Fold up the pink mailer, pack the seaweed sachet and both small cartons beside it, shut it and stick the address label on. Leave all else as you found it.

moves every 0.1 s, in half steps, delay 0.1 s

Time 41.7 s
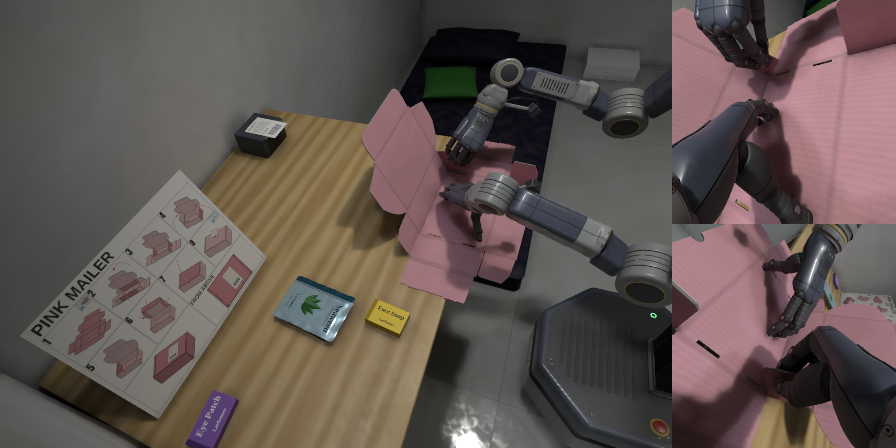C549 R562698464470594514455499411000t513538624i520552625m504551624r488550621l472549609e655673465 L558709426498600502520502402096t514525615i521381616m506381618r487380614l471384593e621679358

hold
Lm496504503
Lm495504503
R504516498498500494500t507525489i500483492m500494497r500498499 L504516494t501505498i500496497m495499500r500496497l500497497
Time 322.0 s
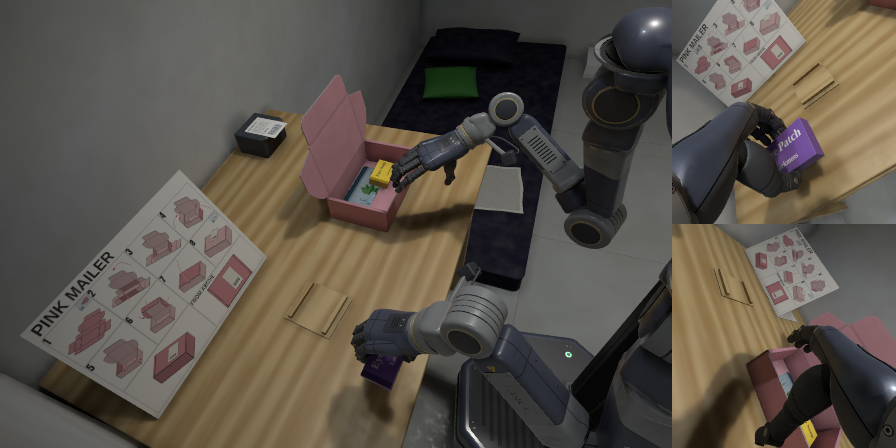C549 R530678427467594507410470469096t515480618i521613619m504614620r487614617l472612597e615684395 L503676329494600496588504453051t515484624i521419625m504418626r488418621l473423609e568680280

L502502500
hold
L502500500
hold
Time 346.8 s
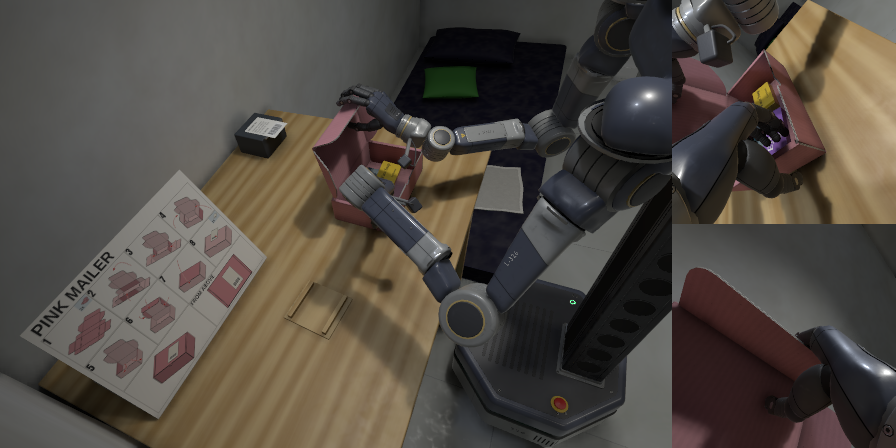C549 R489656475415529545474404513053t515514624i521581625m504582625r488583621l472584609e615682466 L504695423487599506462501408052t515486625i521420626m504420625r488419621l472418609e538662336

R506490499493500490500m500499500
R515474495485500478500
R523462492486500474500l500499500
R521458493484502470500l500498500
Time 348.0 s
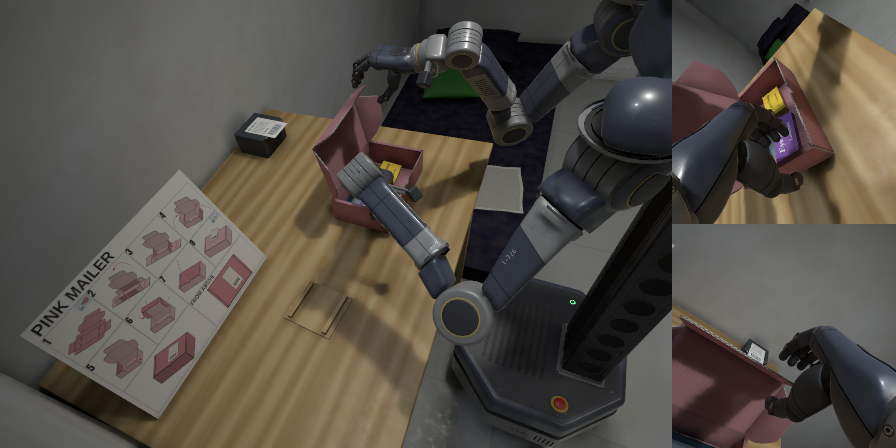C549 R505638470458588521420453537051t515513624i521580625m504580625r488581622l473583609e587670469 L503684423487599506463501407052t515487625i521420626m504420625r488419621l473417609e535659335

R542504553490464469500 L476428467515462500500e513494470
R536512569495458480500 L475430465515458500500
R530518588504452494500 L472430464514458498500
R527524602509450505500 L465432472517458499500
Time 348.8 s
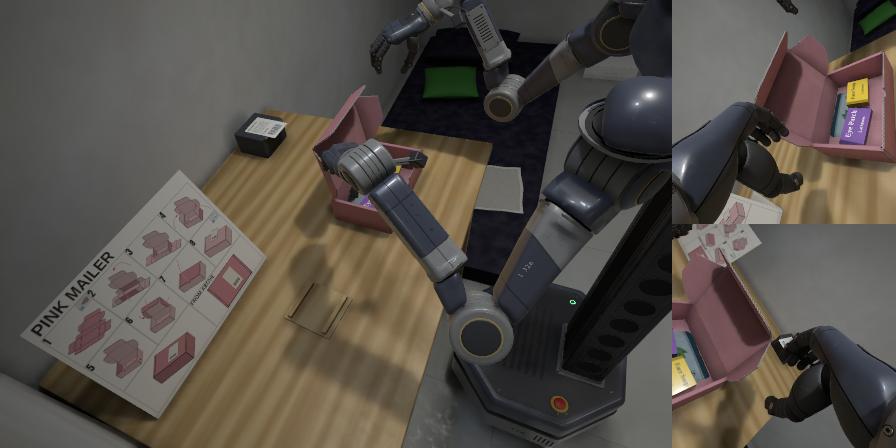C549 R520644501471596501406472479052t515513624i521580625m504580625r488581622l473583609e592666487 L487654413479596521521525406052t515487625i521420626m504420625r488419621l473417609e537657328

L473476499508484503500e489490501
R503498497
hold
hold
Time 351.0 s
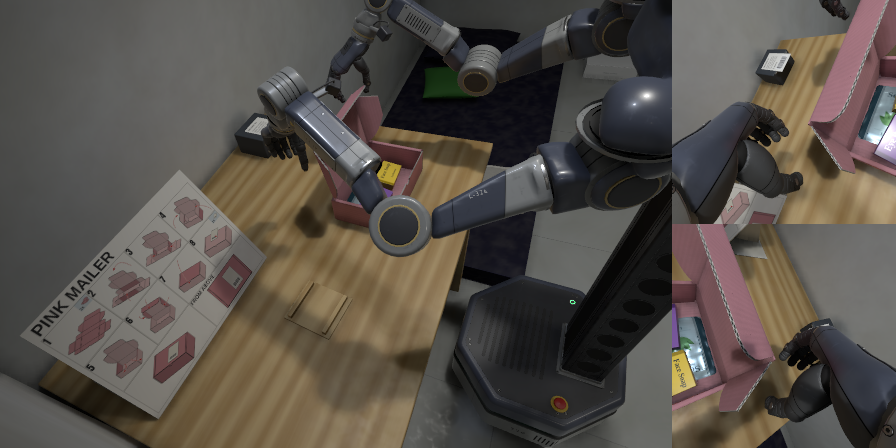C549 R493659498510599502404510474052t515513624i521580625m504580625r488581622l473583609e574647488 L462653433507599491545489412052t515487625i521420626m504420625r488419621l473417609e512628357

R504510494501496502500 L529548520502514504500e510532502
R502500499 L515528508
L505510502
hold
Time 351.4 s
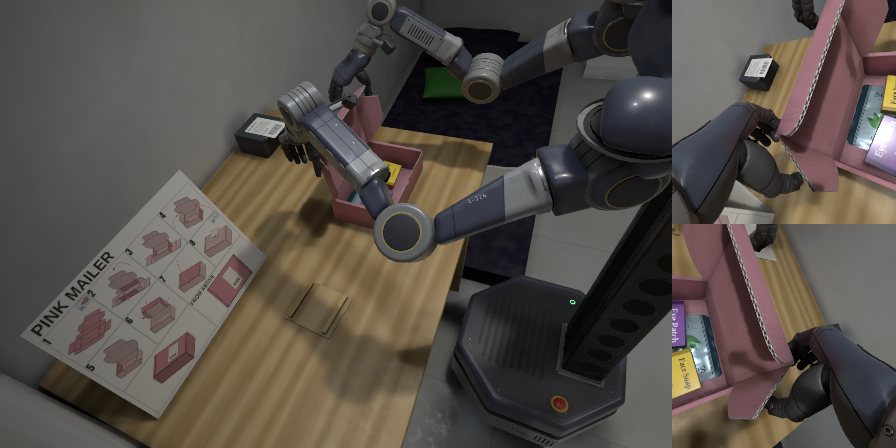C549 R494663495509600503405509470052t515513624i521580625m504580625r488581622l473583609e575651487 L467662438504600491539490408052t515487625i521420626m504420625r488419621l473417609e514634357

hold
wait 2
L502496499
R504496498
hold
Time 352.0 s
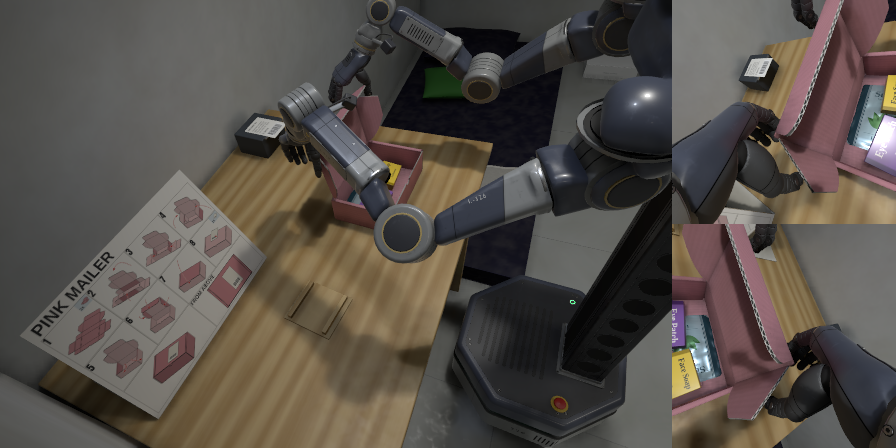C549 R494663495509600503405509470052t515513624i521580625m504580625r488581622l473583609e575650487 L467663438504600491539490408052t515487625i521420626m504420625r488419621l473417609e514634357

hold
hold
R507498486498514496500 L518496505499486498500
R513496470496526495500 L532494512500474496500
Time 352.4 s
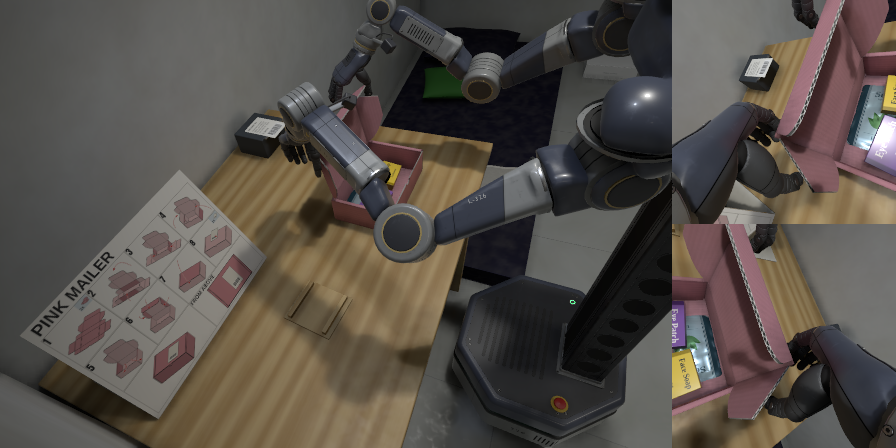C549 R494662495509600502405510472052t515513624i521580625m504580625r488581622l473583609e575650487 L467662438505600491541490409052t515487625i521420626m504420625r488419621l473417609e514634357

R515494462496518502500 L539494513504484498500
R519496460498504510500 L544496510509496505500
R531500463498496519500 L547502498516504510500
R544506471498492525500 L551508485519508513500
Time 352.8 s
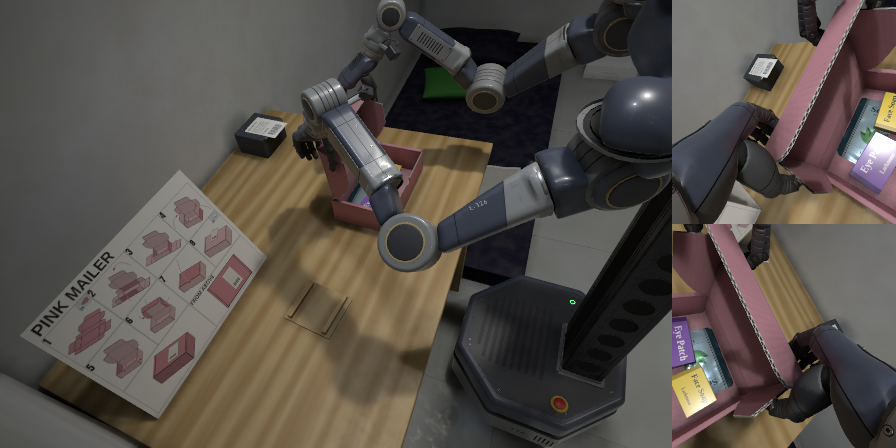C549 R497662487505600499402505481052t513513624i521580625m504580625r488581622l473583609e577656483 L476662441504600497549495413053t513488624i521420626m504420625r488419621l473417609e516637355

R548514475498490525500 L552512480520510515500t503499500
R549518477498490523500t503501500 L550516479520510515500e544556449
R547524478499490521500 L546524481517512512500
R544530480499488518500t504501500 L543528482514512511500t503498500
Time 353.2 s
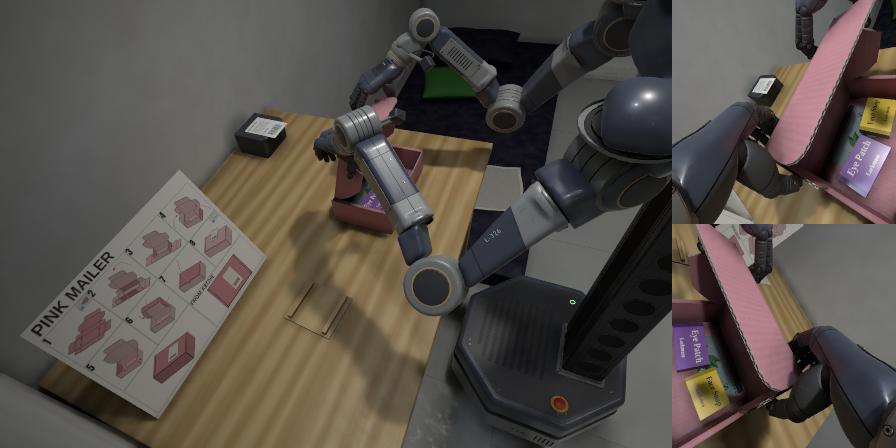C549 R507665481486599498404486474052t513513624i521580625m504580625r488581622l473583609e590669479 L486665437493599512542514410053t514487624i521420626m504420625r488419621l473417609e524650343

R538534482500488515500t504501500 L541534483511510510500
R536536483500490515500 L538538482511508510500t503498500
R533540487500494515500 L533542485511508510500
R530540488500496513500t502502500 L527540487509506509500
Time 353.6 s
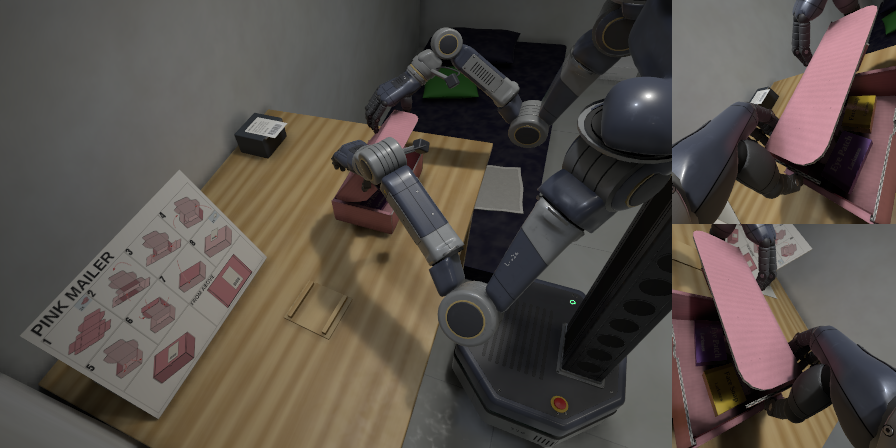C549 R514672477474596496409474467053t516512624i521581625m504580625r488581622l473583609e604678472 L494672433486596523533526409053t515487624i521418626m504420625r488419621l473417609e538662336

R516526492i500499501 L517526494504504505500i501502500
R505510497501498502500t501503500
hold
Ri500498500 Lt501497500i500502500
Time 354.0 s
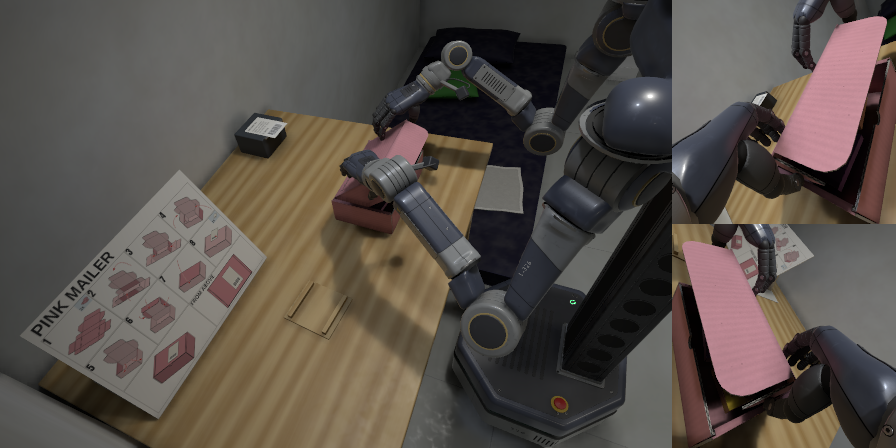C549 R517676476469595496411470465054t516512624i521581626m504580625r488581622l473583609e612681468 L497677432483595527530531410054t516488624i521419626m504420625r488419621l473417609e547668334

R504496500t500501500i500501500m500503500r500502500l500503500
R519468509 Lt500496499i500502499
R535438513m500502500
R535422495500502500500t500499500
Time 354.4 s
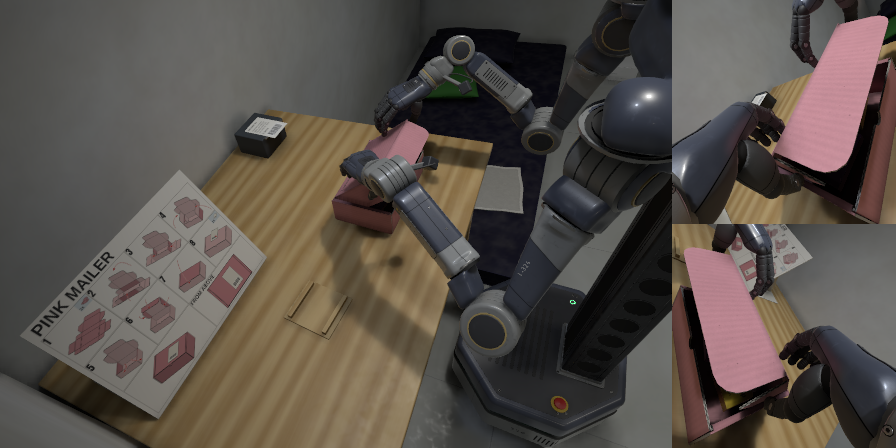C549 R520672477469595496411470465055t516513624i521582626m504583625r488583622l473586609e611681468 L497677432483595526530530410053t516488624i521419625m504420625r488419621l473417609e547668334

R526424470498504496500t499498500 Lt500496500
R508454456497518488500 Li501503500
R494488454497532479500 L502500499500500500500i501503501
R489500452496538478500 Lt501496500i500504501
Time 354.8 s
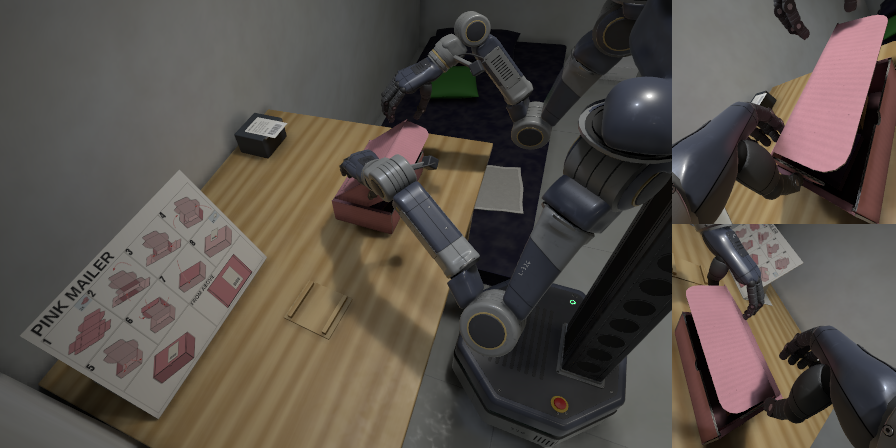C549 R524660471475597498407475474056t515511624i521582626m504583625r488583622l473586609e605679471 L497677432483595526530530410053t515487624i521419625m504420625r488419621l473417609e547668334

R487502453496538478500 Li500504501
R488504455496538478500
R488504455496538478500 Li500504500
R488504455496538478500
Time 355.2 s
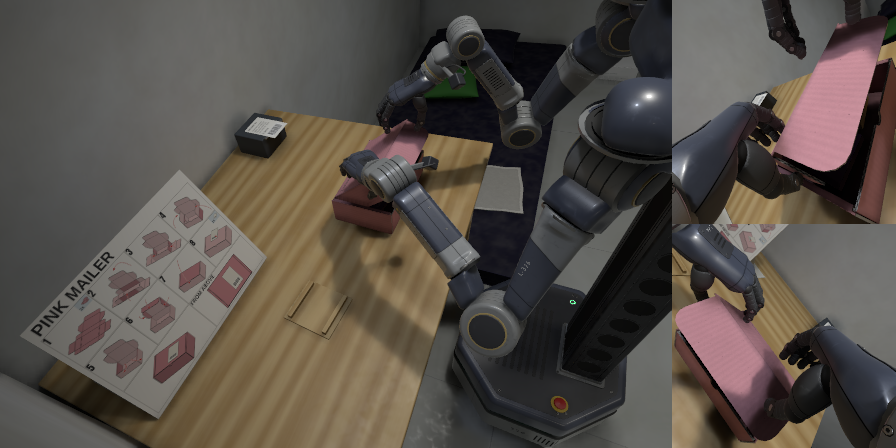C549 R521661460492600500400492504056t515511624i521582626m504583625r488583622l473586609e596675469 L497676432483595527530531410052t515487624i521419626m504420625r488419621l473417609e547668334

R489504457496538478500 Lt500497501i500505500
R488510464498532481500
R486516474498526486500
R481528493498514490500 Li500505499
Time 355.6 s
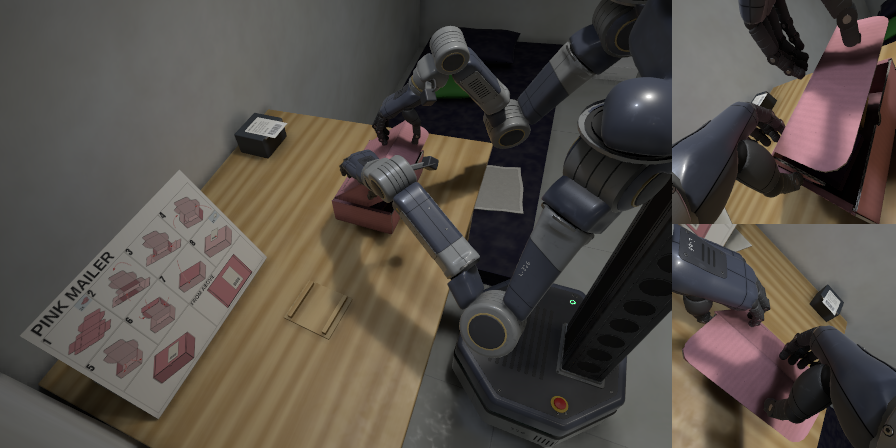C549 R519663452508600497405508530056t515511624i521582626m504583625r488583622l473586609e586670465 L497676432483595527530531410052t515487625i521419626m504420625r488419621l473417609e547668334

R479534507
R486524509 Lt501497499
R497508503
hold
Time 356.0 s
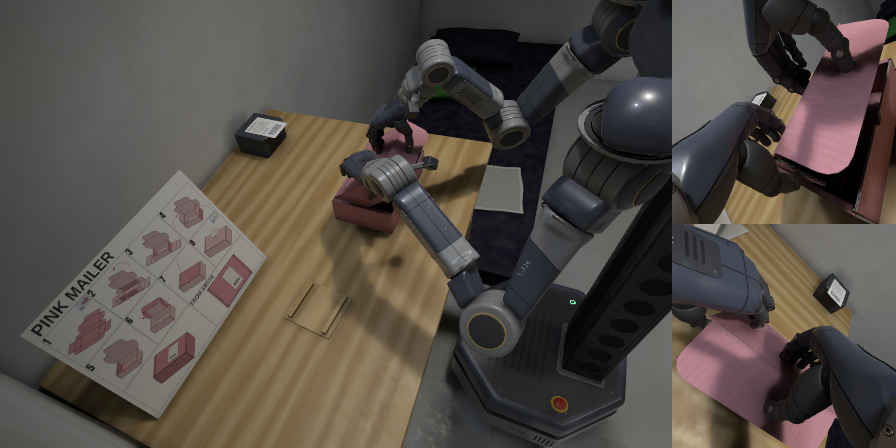C549 R515668452511599496407512534058t515509624i521582626m504583625r488583622l473586609e585670464 L497677432483595526530530410052t515487625i521420625m504420625r488419621l473417609e547668334

Rt500502500
hold
Rt500503500
Li500504500
R501500502
Rt500503500
Rt499504500
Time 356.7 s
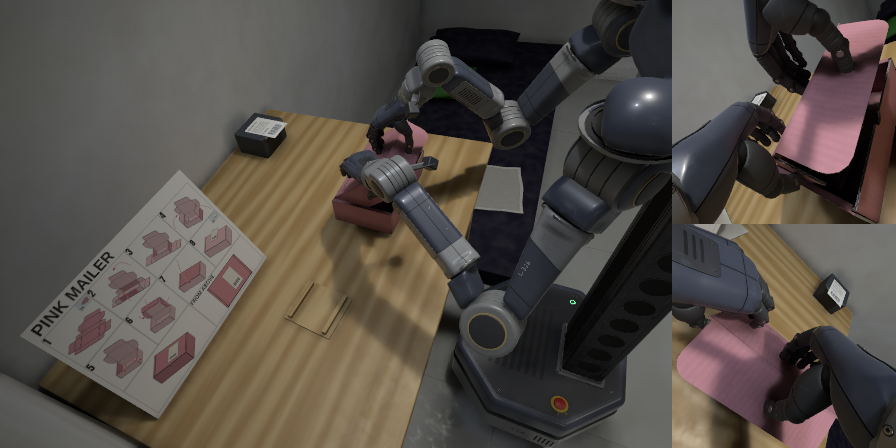C549 R515669452511599496406511533058t515509624i521582626m504583625r488583622l473586609e585670464 L497677432483595526530530410052t515486624i521419625m504420625r488419621l473417609e547668334

Lt501498500
hold
hold
Rt500504500 L483478486498504501500t501499500i500501500m500505500r500505500l500504500
